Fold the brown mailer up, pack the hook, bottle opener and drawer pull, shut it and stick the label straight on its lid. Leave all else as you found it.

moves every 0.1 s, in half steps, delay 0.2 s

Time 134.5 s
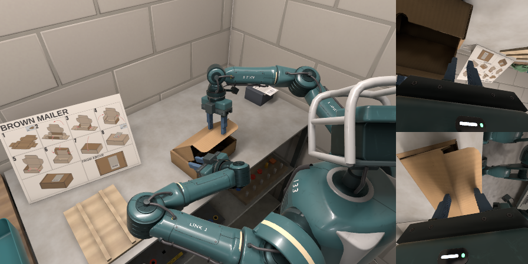C542 R516670434505597476572480434055e588621443 L492680405436546562433505426024e467642327

L418494549480510448500
L428500564476512449500
L444506576476512454500
L456512579473512459500
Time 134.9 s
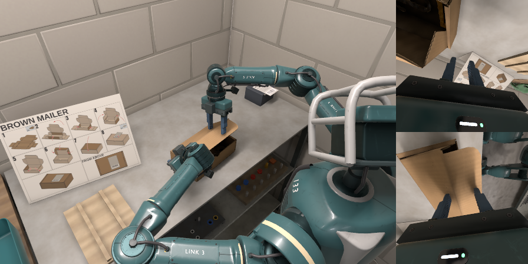C542 R516670434505597476572480434055e588621443 L474679409459571557432517429034e465643309

L475520580473512463500
L494532579472510468500
L517538577472510472500
L541546572472510479500
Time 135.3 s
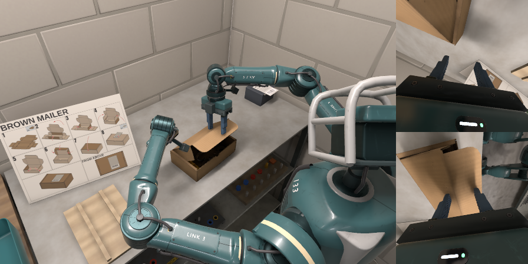C542 R516670434505597476572480434054e588621443 L464681425490589543433526431060e467643326

L556550562475508486500
L556550545481504490500
R499502503503500503500 L550542528487502494500
R497508503513502512500 L539534511
